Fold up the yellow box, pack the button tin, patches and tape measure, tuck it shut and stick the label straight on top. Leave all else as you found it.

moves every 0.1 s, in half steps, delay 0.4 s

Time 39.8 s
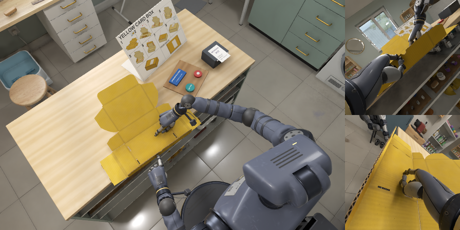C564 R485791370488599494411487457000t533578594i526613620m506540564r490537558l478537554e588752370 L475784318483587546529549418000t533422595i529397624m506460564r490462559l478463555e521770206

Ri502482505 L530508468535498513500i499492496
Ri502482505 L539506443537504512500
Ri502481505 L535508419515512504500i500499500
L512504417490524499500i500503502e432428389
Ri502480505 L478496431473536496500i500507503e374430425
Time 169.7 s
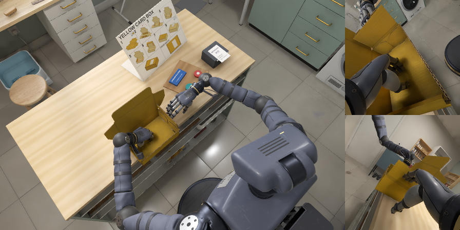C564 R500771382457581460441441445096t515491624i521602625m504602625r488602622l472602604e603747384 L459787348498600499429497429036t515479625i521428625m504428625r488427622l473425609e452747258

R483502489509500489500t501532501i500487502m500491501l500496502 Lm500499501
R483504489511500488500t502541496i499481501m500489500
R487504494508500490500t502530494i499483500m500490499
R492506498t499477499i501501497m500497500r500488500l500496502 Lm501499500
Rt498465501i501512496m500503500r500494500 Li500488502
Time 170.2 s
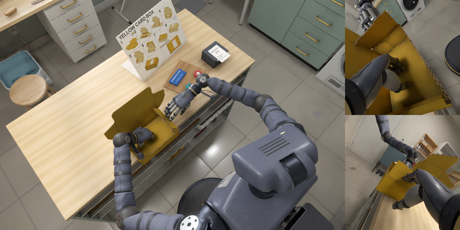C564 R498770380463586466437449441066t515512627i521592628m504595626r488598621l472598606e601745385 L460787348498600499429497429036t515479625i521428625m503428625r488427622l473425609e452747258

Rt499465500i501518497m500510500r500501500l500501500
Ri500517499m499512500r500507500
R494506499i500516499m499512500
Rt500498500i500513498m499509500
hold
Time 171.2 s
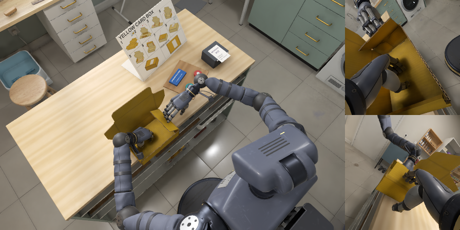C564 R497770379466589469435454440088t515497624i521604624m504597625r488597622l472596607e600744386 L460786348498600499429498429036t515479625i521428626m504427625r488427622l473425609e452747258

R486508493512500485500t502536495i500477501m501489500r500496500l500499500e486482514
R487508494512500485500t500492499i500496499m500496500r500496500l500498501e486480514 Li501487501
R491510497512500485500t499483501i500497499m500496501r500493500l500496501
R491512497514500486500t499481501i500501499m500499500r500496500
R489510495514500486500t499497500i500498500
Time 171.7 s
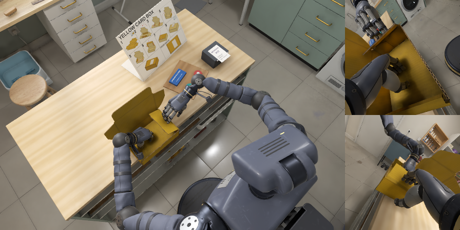C564 R495770377473593475432463437046t516526624i521587626m504587625r488591621l473592608e598741388 L459786348498600499429498429037t515479625i521427626m504427625r488427622l473425609e452747258

R489510495513500484500t500503499r500497500l500497500
R487512494512500485500t501512499i500494500m500499501r500494500l500494500
R487512494512500485500t501523496i500488499m500496500
R487512494513500484500t502534491i499481497m500491499 Li500487501
R492510498509500489500t499492501i500501500m500497500
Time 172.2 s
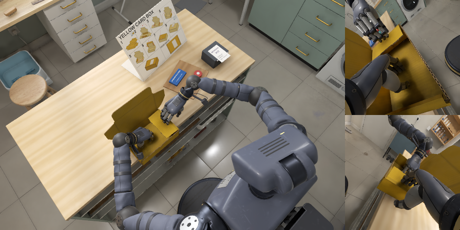C564 R493771375485598487428480433057t515511624i521583625m504583624r488585621l473587609e593737391 L459787348498600499429498429037t515479625i521427625m504427625r488427622l473425609e452747258

Rt499480504i500505501m500501501 Lm499501500
Rt499476504i500508501
R499508506t500491501i500504501 Li500488502
R498508504501500497500t500499500i500499500m500500501r500499500l500499500
R493514500504500492500t500502500m500499501
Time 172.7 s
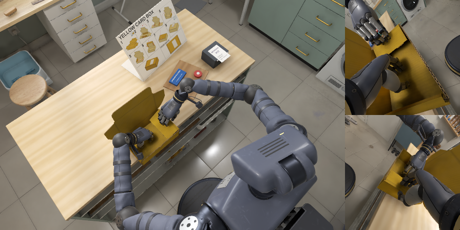C564 R492772374494600495427492432040t515522624i521577625m504578624r488580621l473582609e588735392 L459787348498600499429498429037t515479625i521427625m504427625r488427622l473425609e452747258

R488522496512500485500t500503500r500499500l500499500
R487528494513500484500t500505500i500498500r500498500l500498500 Li501488501
R487530494512500485500t500508499i500496499m500499500r500495500l500495500
R491530497509500489500i500497500m500499500
R492530498507500493500l500497500
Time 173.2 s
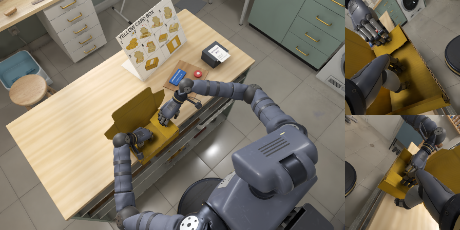C564 R491773373498600499427498432048t515515624i521579625m504578624r488579622l473581609e585734392 L459786348498600499429498429036t515479625i521428626m503428625r488427622l473425609e452747258

R496528501506502494500t500503500i500497500m500497500r500496500l500496500
R497526502t500503500m500497500
R498522504502500496500t500503500i500497500m500497500r500497500
R498520504t500503499i500497500m500497500r500497500l500498500
R499516506498500501500t500504499r499500500l500498500
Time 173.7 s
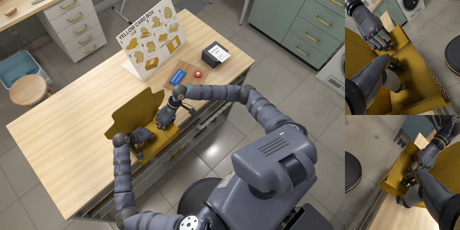C564 R489779371507600507427510432037t515523623i521575625m504577625r488573622l472575609e579734390 L459787348498600499429498429036t515479625i521427625m503428625r488427622l473425609e452747258

R502510506493500504500t500505499i500497500m500498500r499500500l500498500
R503508508492500506500t500506499i500497500m500498500l500498500
R503508508493500507500t501506499i500496500r500499500 Li500488501
R503506508493500507500t501507499i500495499m500497500
R503506508493500507500t501507499i500494499m500496500r501498500l500498500 Lm501499500
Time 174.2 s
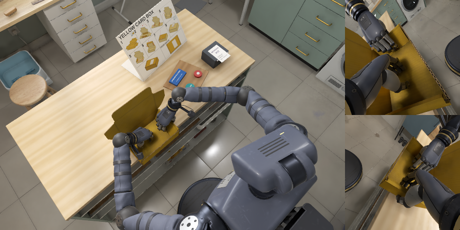C564 R489782371506600506427509432031t515526623i521571625m504572625r487571622l472571609e579735389 L459787348498600499429498429036t515479625i521427625m503428625r488427622l473425609e452747258

R503506508493500507500t501508499i500493499m500496499 Li500488502
R503504508491498508500t500508499i500493499m500496499r500498500l500498500
R502502506491498508500t500509498i500492498m500495499l500498500
R502502506493500507500t501510498i500490498m500495499r500498500l500498500
R501504509493500507500t501511497i500489497m500494498r500497499l500498500
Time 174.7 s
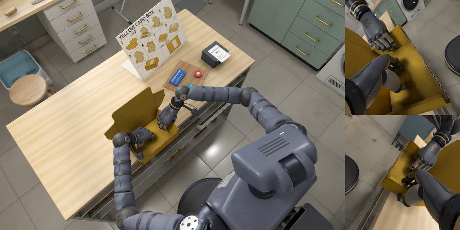C564 R490783372499600500427499432023t516531623i521568625m504569625r488569621l472568609e584738389 L459787348498600499429498429037t515479625i521427625m504428625r488427622l473425609e452747258

R503504508493498507500t501512496i500488497m500493498l500498500
R503504508495498503500t501513496i499487497m500492498r500497499
Rt501513496
Rt501514495i499485496m500491497 Li500489501
hold
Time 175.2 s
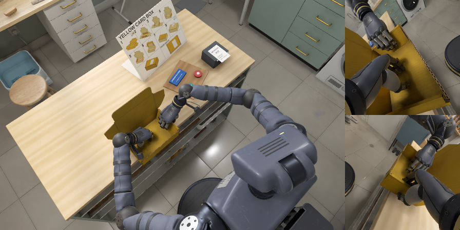C564 R490783373492599493428489431019t515534623i521568625m504568625r487568621l472566609e587740388 L459786348498600499429498429037t515479625i521427626m504427625r488427622l473425609e452747258

Rt502516494i500485495
hold
Rt502518494i500483495m501490497r501497499
hold
Rt502520492i499483494m501490496r500496499
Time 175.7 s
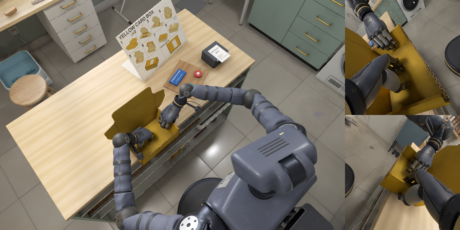C564 R490783373491599492429488431019t515534623i520568625m504568625r487567621l472565609e587740388 L459787348498600499429498429037t515479625i521427625m504427625r488427622l473425609e452747258

hold
Rt502523491i499480494m500488496l500498500
hold
Rt503523490i500481494m500490496r501497500
Rt503525489i500481493m500490496l501498500 Li500489502
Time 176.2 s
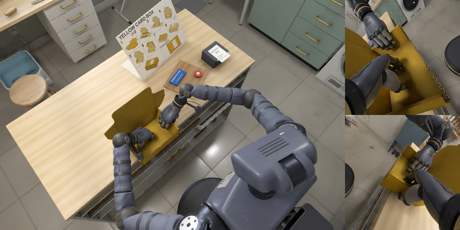C564 R490783373491599492429488431017t515535622i520566625m505567625r487566621l472565609e587740388 L459787348498600499429498429037t515479625i521427625m504427625r488427622l473425609e452747258

R497502502498500501500t503525489m500490496r500497500
Rt503526488i500482493r500497499l500498500
Rt503526488i500485494m501495499r500497499l500498500 Li500488501
R493500500498500501500t504527487i499483493m501494498l500498500 L497528495
R494498499495500503500t504528486i499482493m500492498r500498500l500498500
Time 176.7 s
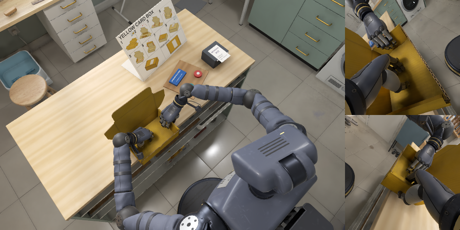C564 R491783373491599492429488431004t515540621i520558623m504559623r488562621l473562609e588740388 L460786348498600499429498429036t515479625i521428626m504427625r488427622l473425609e452747258

R496498501494500506500t504529485i499481492m500491497l500497499 Li500488501
R496496501493500507500t504531484i499480492r500498500
R496496501494500506500 Li500488502
Rm501491496r500497499l501497499 Lm499500500
hold
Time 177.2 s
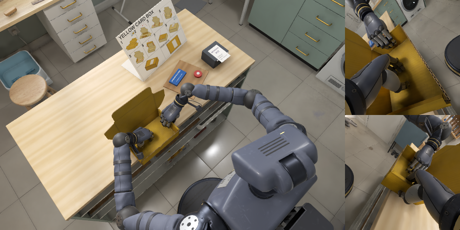C564 R491783374489599489429485431003t516540622i521558624m504559624r488560621l472560609e589741388 L460787348498600499429498429037t515479625i521428625m504427625r488427622l473425609e452747258

L498528497
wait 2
R491500501504502495500
R490504499511502488500
R490508499516502485500e478480510
R490514499516500485500e477480508 Li501487501
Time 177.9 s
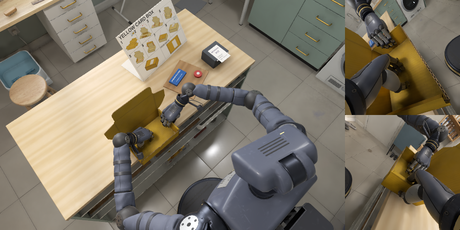C564 R491783373487598487430482431003t514540622i516558624m505558624r488559621l471560609e589741388 L459786348498600499429498429037t515479625i521428626m503427625r488427622l473425609e452747258

R490518499516500485500
R490520499515502483500t505532483i503481491l501500500 L499528498
R493520500509502489500 Li501488501
R494520502
R495520503501500497500t506535481i503484493
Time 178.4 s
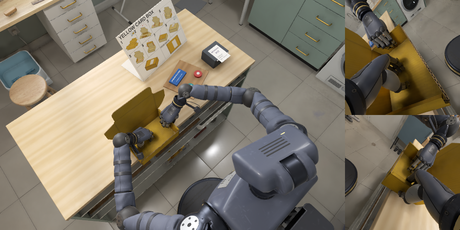C564 R491783373498600499428498430003t514539623i517557624m505558624r488558620l472558609e584737390 L459786348498600499429497429037t515479625i521427625m503427625r488427622l473425609e452747258

hold
hold
R494524502504500492500 Li502487502
R493528500508500487500
R493532500510500486500
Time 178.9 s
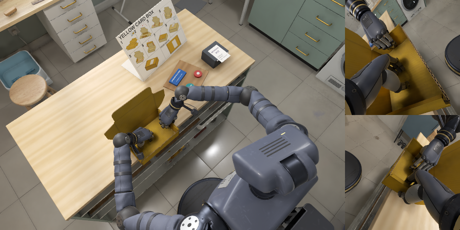C564 R491783373504600505428506431003t515538623i518556624m505557623r488558620l473558609e582735390 L460787348497600499430497429037t515479625i521428625m503427625r488427622l473425609e452747258

R493534500510500486500
R496534501
hold
R497534502501500497500
hold
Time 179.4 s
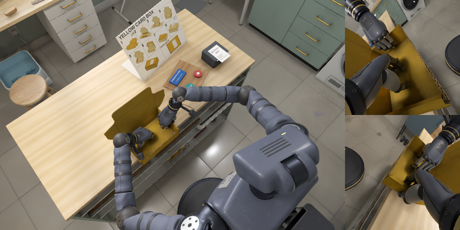C564 R490784373511599511429515432003t515538623i519556623m505556622r488557620l473558609e577734390 L459786348497600499430497429037t515479625i521428626m503427625r488427622l473425609e452747258

hold
R498530504497500499500t504534482i501486494m500495499r500499500
R498526504494500502500t503525489i501490496m500497499
R498522504492500503500t501509497i500496499m500499499r500500501
R498520504493500504500t500499500i499500500m500501500r500501500l500501500
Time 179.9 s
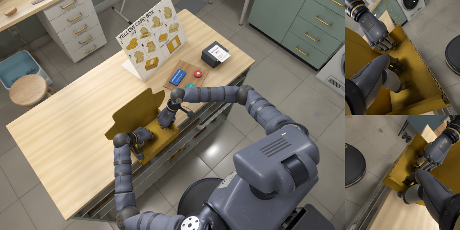C564 R490784373512598514429518432003t515537623i519555623m505556622r488557620l473558609e577733390 L459786348497600499430497429037t515479625i521428626m503427625r488427622l473425609e452747258

R499516506493500504500t500499500i499502500m500502500r500503500l500502500 Li502487501
R499504506492500506500i500501500m500501500r500502499l500501500
R499488506492500506500t500500499i500502500m500502500r500502500l500502500
R499474506494500506500t500495499i500505500m500505500r500505500l500506500 Li500488501
R499456506494500506500t500490500i501511501m500509502r500508501l500509500
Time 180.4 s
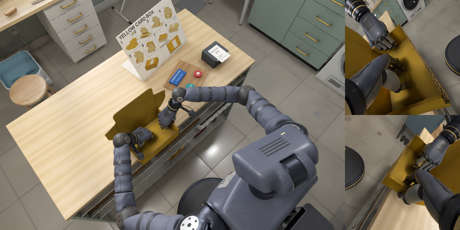C564 R490785373508599509428512431007t515535624i518556623m505556622r488557620l473559609e580735390 L459786348498600499430498429037t515479625i522428626m503427625r488427622l473425609e452747258

R497444507494502506500t500492501i501511501l500508500
R497438509495502503500t500494501i502507501m499506502r500506501l500507501
R499442513495502503500
R507464522i501500501m499502501r500503501l500502500
R517490529
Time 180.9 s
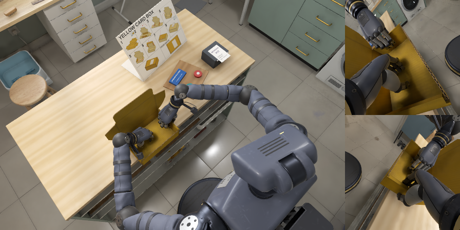C564 R490777373502600503428504431022t515528623i519565624m505565624r488565620l473567609e583733391 L459787348498600499430498429037t515479625i521427625m503427625r488427622l473425609e452747258

R513510523m500501500 Li500489502
R502522511 Lm501500500
R498526504
R497528502
R498536504499500498500i500502500
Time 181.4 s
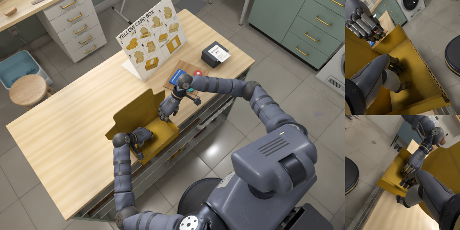C564 R493767378500600501427500432030t515524624i521570625m504569625r488570622l473572609e586730393 L459787348498600499429498429037t515479625i521427625m503427625r488427622l473425609e452747258

R502542506i500504501
R503540508
R503540508i501507502m500503502 Li501489501
Ri501507503m500504502
Ri501508503
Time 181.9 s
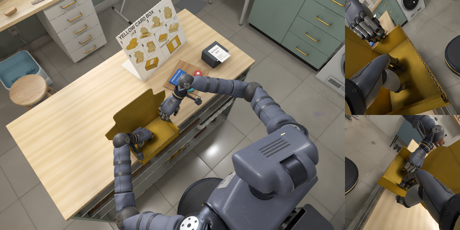C564 R492769378498600499427498432028t515524624i521566624m504568624r488570622l473572609e586732393 L459786348497600499430498429037t515479625i521427626m504427625r488427622l473425609e452747258

R503538508i500509504m500505503
R502530506i500510503
R501520504i500510503m500505503 Li502489501
R497512502i500510502 L499522498
R496502501i500510502e496490505 L498514497
R494488499i500499499m499505502 L496492493
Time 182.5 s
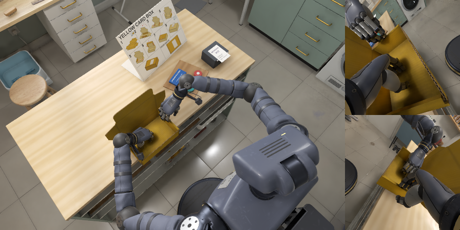C564 R492769378497600498427497432029t515524624i521567625m504569625r488570622l473572609e586732393 L460786348497600499430497429037t515479625i520428625m504427625r488427622l473425609e452747258

R490476499t500502501i500492499m499501501r500498500l500498500 L496464493t500499500i500494501r500502500l500502500
R479478494t500505499i500489498m500495498 L494432494t500494499i499508499m500501500
R473488492t500502500i500495499m500495498 L492416491t501484496i499516497m500503499r500503500l500502500
R480498492 L485414484t500499500i500504499m500503500
R492500498 L469424475501502497500t500504501i500502500m500501500r500503500l500503500
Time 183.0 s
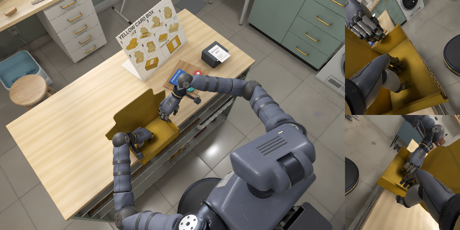C564 R491766378500600499427499432034t515524624i521572626m504573627r488570622l473572609e584730394 L459783348497600497429495429041t515479625i522418626m504427625r488427622l473425609e451746257

L441460455504504495500t500496499i500503500m500501500
L420494440506506494500t500501501i500502501m500502501r500501500
L444506455504504495500t500494499i500503500m500502500
L479504483t501483495i500509498m500506499
Lt500503501i500501500m500501500
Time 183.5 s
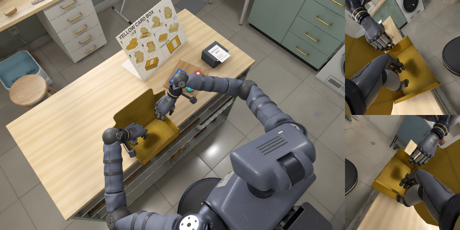C564 R487765377500600499427500432027t515526624i521567625m504568625r488568622l472570609e580729393 L451764341498600498428497430027t515472624i521430625m504430625r488431622l472429609e445738254

hold
hold
Li500498500
R501500497 L501500497t500502500
R502500496 L502500496
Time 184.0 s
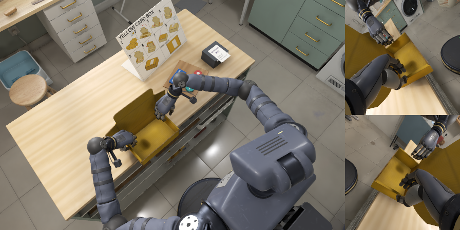C564 R487765377500600499427500432027t515526624i521567625m504568625r488568622l472570609e580729393 L444764336500600500427500432021t515469624i521434625m504433625r488432622l472430609e444737249

hold
hold
hold
R502516499t500501500i500499500m500499500r500499500l500499500 L500518500t500499500i500501500m500501500r500501500l500501500
R502532499t500503500r500498500l500498500 L502534499t500498500i500502500r500502500l500502500
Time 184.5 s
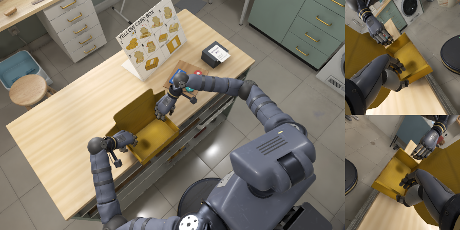C564 R487764376500600500427500432027t515526624i521567625m504568625r488568622l472570609e580729393 L444764335500600500427500431027t515474625i521432625m504433625r488432622l472430609e444737248

R503540498t500502500i500498500m500498500 L504540499t500495499
R503540498t500504499r500498500l500498500 L503540501t500498500i500502500m500502500r500502500l500502500
R503540501t500501500m500498500 L502540499t500496499
R502536499t500505499i500498500 L501536497t500501500
R502522499t500499500i500499500 L502522499t500495499i500503500m500501500
